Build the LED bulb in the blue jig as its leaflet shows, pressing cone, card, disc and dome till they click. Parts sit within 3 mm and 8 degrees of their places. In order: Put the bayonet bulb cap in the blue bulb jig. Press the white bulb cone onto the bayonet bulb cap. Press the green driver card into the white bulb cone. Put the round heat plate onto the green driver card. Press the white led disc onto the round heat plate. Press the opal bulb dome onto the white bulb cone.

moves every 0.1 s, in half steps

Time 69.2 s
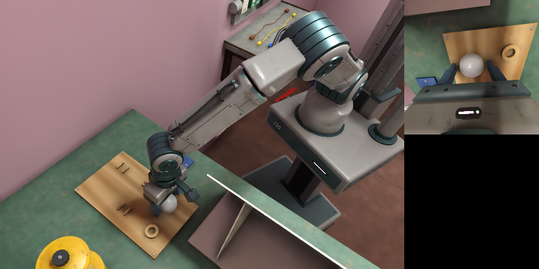C549 R490679344500600500440500420059e555566365

hold
hold
hold
hold
R499478502
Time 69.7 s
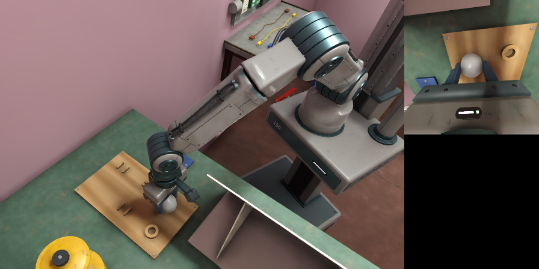C549 R490679344500600500440500420050e555566365

R502452507
R503426525
R505416549
R505422577e527442547
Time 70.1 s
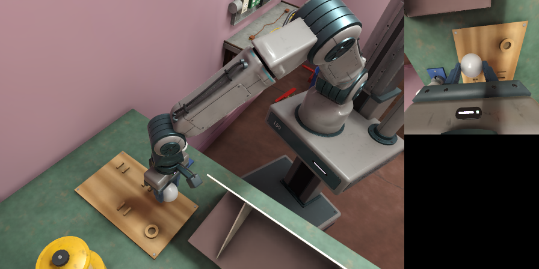C549 R491667348499600500440499420050e560558371

R511440596e525446552
R513458607e520452555
R511468611e515460557
R512482603e509470548
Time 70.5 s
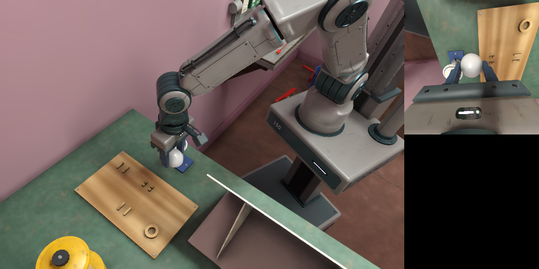C549 R493657369499600500440499420050e564548382

R512496588
R508510559
R503516533
R502514511
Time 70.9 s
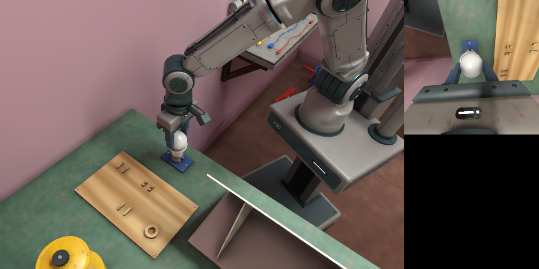C549 R495657382500600500440500420051e564546387

hold
hold
R498500499
hold
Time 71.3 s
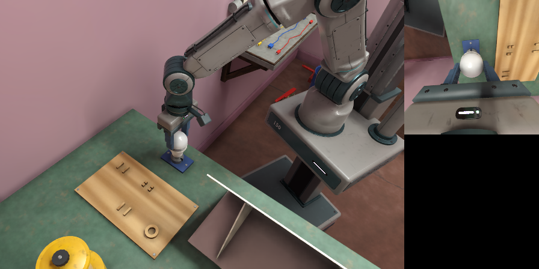C549 R495658383500600500440500420054e564546387

hold
hold
R500502500
R500504500
R500506500
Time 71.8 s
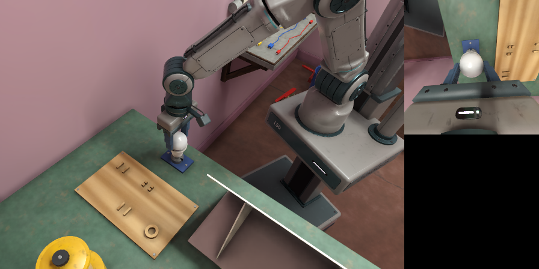C549 R495659383500600500440500420055e564546387

R499506502
R499506502
R500508500
R501510498
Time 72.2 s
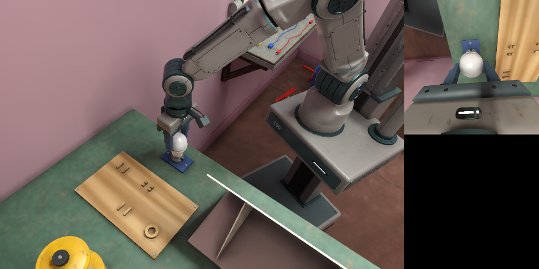C549 R495661383500600500440500420055e563547387

R500512500
R500510500
R500514500
R500518500
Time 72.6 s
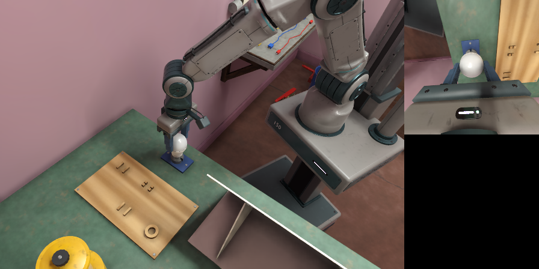C549 R495661383499600500440500420055e562547387

R500522500
R500524500
hold
hold
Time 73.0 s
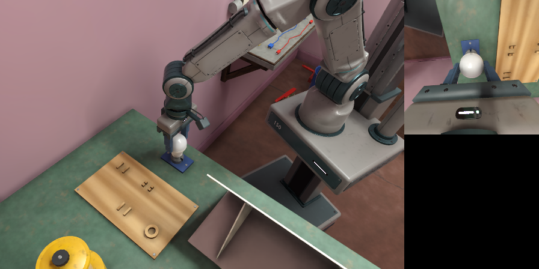C549 R495662383499600500440500420056e562547387

hold
R502512501
R500506500
R500502500
R500500500501500498514
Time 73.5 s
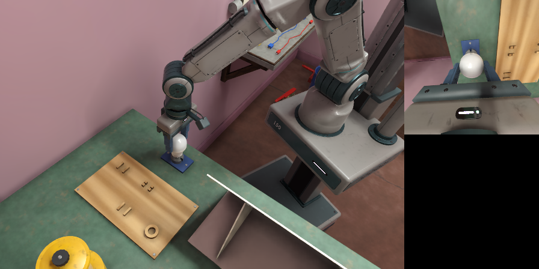C549 R495662383499600500440500420055e562547387

hold
hold
hold
R500496500
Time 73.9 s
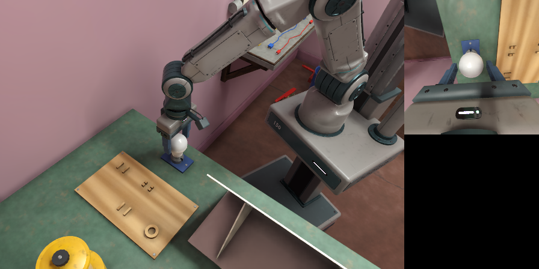C549 R495662383500600500440500420069e562547387

R500478500
R502456501500500500511
R506430507
R511416515500500500515e545466521
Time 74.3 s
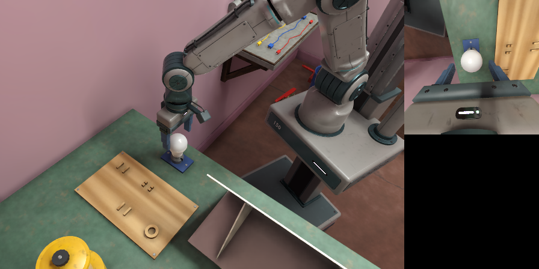C549 R495654383500600500440500420080e566544389

R515416523
R518428526
R516446521
R511464515
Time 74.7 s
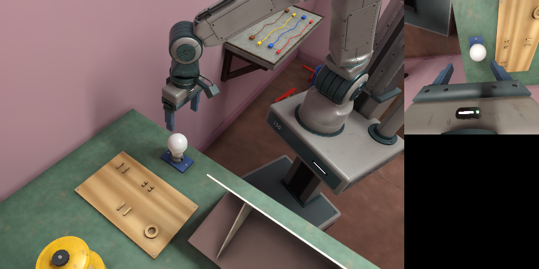C549 R498639388500600500440500420090e575538395

R506482507
hold
hold
hold
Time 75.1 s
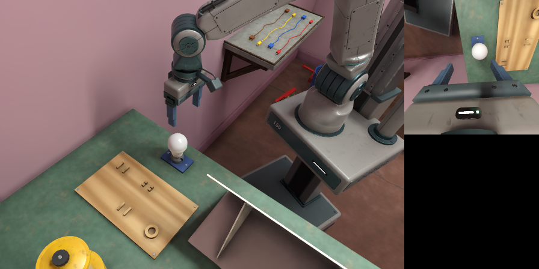C549 R499637389500600500440500420090e576537396

hold
hold
hold
hold
